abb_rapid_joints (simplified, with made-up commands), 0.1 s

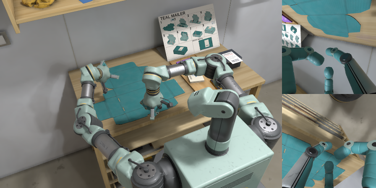R joints 95 12 -88 99 -122 112 140, 453 12 135, 0 0 -100, 0 100 0, 10, tips 0 0 147, 17 10 108, -16 9 108. L joints 78 21 -58 51 -117 65 106, 791 118 178, 58 -52 -62, -1 76 -65, 10, tips 0 0 147, 17 -10 109, -16 -10 108. Torso joints 366. Base. Camera -318 356 1061, 69 -26 -68, -39 -92 -5
T_ROB_R: MoveAbsJ [94.8,12.1,-88.2,98.9,-121.9,112.4,140.3], v10, fine, tool0;
T_ROB_R: g_MoveTo 9.6;
T_ROB_R: Set_thumb [0.0,-0.2,146.6];
T_ROB_R: Set_index [16.8,9.9,108.3];
T_ROB_R: Set_middle [-16.2,9.4,107.9];
T_ROB_L: MoveAbsJ [78.5,21.0,-57.7,50.8,-116.6,64.5,106.0], v10, fine, tool0;
T_ROB_L: g_MoveTo 9.7;
T_ROB_L: Set_thumb [0.0,-0.1,146.9];
T_ROB_L: Set_index [16.9,-9.7,108.6];
T_ROB_L: Set_middle [-16.3,-9.7,108.4];
Set_torso [365.8];
Set_base [0.0,0.0,0.0];

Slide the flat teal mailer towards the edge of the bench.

T_ROB_R: g_MoveTo 9.4;
T_ROB_R: Set_thumb [0.0,-0.4,146.7];
T_ROB_R: Set_index [16.1,9.9,108.9];
T_ROB_R: Set_middle [-15.7,9.0,108.5];
T_ROB_L: MoveAbsJ [82.1,21.2,-64.6,48.9,-121.8,68.2,102.7], v300, fine, tool0;
T_ROB_L: Set_thumb [0.0,0.1,147.0];
T_ROB_L: Set_index [17.0,-9.7,108.5];
T_ROB_L: Set_middle [-16.3,-9.8,108.3];
Set_base [0.0,0.1,0.0];
